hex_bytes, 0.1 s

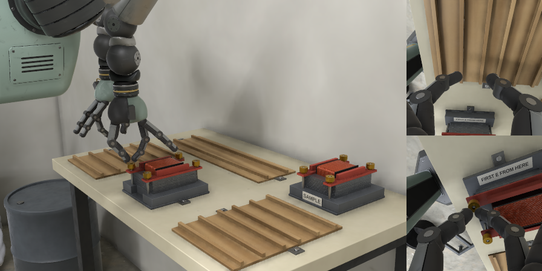R -187 375 1201, 0 100 0, 94 0 33, 2, tips 0 -11 144, 23 103 129, 0 8 147, -23 103 129. L -263 370 1430, 0 100 0, 83 0 56, 33, tips 0 26 145, 23 -102 129, 0 -25 147, -23 -102 129. Base. Camera 470, -1 27 96, 100 3 0

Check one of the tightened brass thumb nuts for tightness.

7FC7FF8077F87FA547FBD800800800800800800800800800800800800800800800800800800BBD800800800800800800800800800800800800800800800
